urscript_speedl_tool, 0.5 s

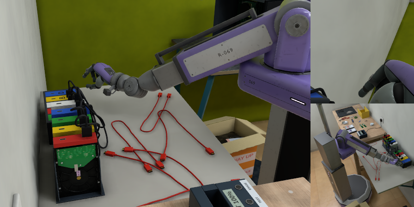R -248 507 1252, -70 59 41, -37 -79 49, 9, tips 15 28 122, 15 67 122, 7 36 86, -9 31 78, -19 32 71. Base. Camera 604, 1 43 90, 100 -2 0

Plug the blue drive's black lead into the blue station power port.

speedl(in_tool([-0.006, 0.031, -0.022, 0.06, -0.63, -0.15]), a=5)
rq_move(207)
set_thumb([0.000, -0.013, 0.000])
set_index([0.000, 0.012, 0.000])
set_middle([0.000, 0.000, 0.000])
set_ring([0.000, 0.000, 0.000])
set_little([0.000, 0.000, 0.000])
set_base([0.000, 0.000, 0.000])
